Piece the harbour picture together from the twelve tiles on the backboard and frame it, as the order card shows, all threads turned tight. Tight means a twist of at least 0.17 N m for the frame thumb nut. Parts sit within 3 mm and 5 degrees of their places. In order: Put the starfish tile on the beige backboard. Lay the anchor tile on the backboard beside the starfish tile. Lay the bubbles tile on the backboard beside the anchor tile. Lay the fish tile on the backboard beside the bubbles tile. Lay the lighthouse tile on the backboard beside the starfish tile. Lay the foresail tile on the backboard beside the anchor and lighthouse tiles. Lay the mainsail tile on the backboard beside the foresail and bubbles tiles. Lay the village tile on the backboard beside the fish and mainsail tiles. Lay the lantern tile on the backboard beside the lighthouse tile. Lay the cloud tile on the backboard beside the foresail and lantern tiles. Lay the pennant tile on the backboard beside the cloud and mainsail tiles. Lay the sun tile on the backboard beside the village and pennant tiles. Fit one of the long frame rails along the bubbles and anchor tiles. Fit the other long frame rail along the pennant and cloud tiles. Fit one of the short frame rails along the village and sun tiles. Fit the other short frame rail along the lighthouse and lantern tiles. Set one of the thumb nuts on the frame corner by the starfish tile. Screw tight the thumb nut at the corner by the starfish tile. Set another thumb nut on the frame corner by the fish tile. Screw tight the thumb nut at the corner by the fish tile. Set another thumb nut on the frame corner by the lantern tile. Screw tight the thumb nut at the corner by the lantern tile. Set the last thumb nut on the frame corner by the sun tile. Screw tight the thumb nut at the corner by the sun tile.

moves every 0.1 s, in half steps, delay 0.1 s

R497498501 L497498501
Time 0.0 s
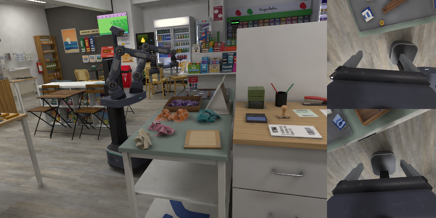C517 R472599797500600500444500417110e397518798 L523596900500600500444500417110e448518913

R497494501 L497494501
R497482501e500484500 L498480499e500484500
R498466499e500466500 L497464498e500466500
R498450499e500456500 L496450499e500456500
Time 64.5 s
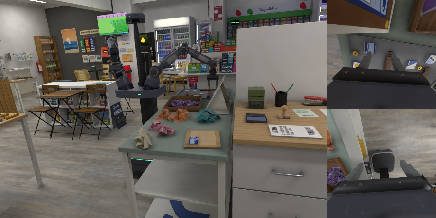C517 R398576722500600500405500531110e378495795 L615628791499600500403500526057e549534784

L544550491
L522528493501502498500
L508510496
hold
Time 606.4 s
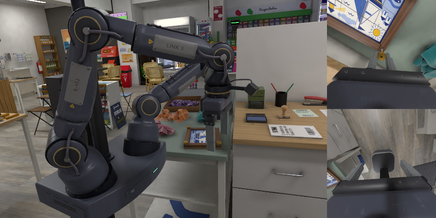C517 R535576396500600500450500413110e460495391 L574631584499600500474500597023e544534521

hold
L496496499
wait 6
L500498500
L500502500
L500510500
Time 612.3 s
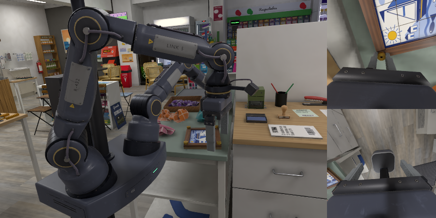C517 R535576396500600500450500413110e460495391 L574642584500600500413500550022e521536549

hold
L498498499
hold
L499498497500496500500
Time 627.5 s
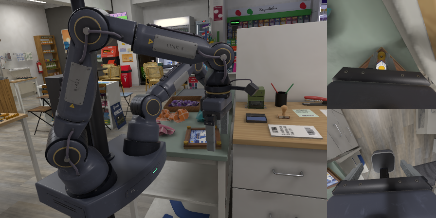C517 R535576396500600500450500413110e460495391 L574641584499600500535500406022e532535539

L498498499498608499500
L498498499498606499500
L498498499498608499500
L498498499498608499500
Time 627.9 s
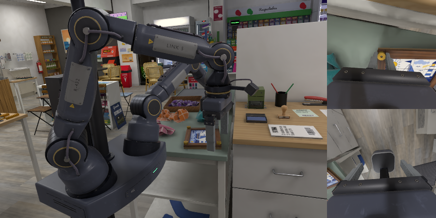C517 R535576396500600500450500413110e460495391 L574642584499600500468500405022e529535541

L498496499498610499500
L498496499498606499500
L498496499498606499500
L498496499498608499500
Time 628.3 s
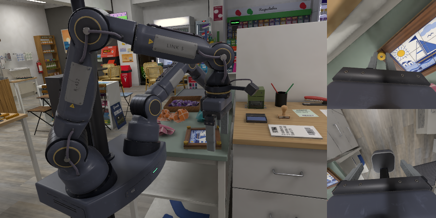C517 R535576396500600500450500413110e460495391 L574642584500600500406500465022e524535546

L498496499500608500500
L498496499500596500500
L498496499498576499500
L497496501498548499500
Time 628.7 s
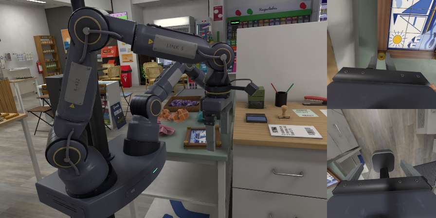C517 R535576396500600500450500413110e460495391 L574642584500600500404499529022e522536548

L497496501500522500500
hold
hold
L498496499500498500512
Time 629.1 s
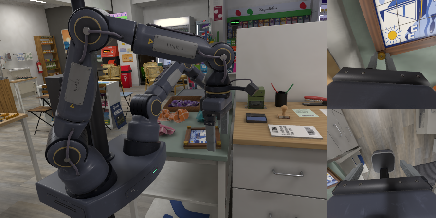C517 R535576396500600500450500413110e460495391 L574642584500600500413500550022e521537549

hold
hold
hold
hold
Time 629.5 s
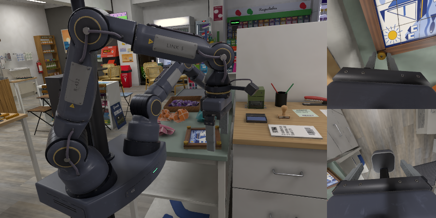C517 R535576396500600500450500413110e460495391 L575641584500600500413500549034e521537549

hold
L496500499500498500500
L496498499500480500500
L496498499500454500500
L498498499500426500500
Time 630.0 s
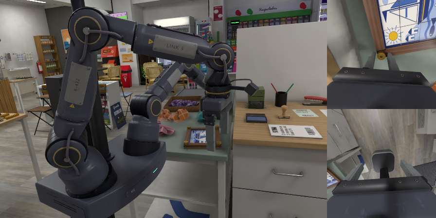C517 R535576396500600500450500413110e460495391 L574641584499600500406500535034e522536549

L498498499500406500500
L498498499501396498500
L498498499500392500500
L498498499500390500500
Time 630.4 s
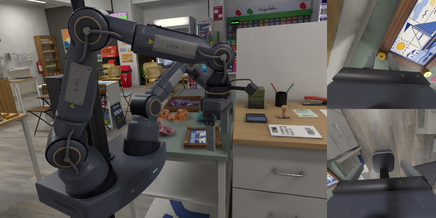C517 R535576396500600500450500413110e460495391 L574642584500600500404500474034e524535546

L498498499502392501500
L496498499502392501500
L497496501500394500500
L498496499500392500500
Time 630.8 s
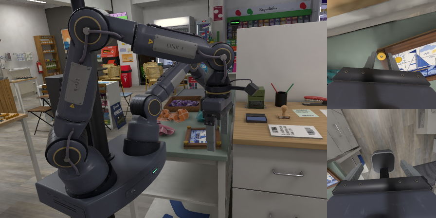C517 R535576396500600500450500413110e460495391 L574641584500600500460500408034e529535542

L498498499500392500500
L497500498500392500500
L498498499500392500500
L498498499500394500500
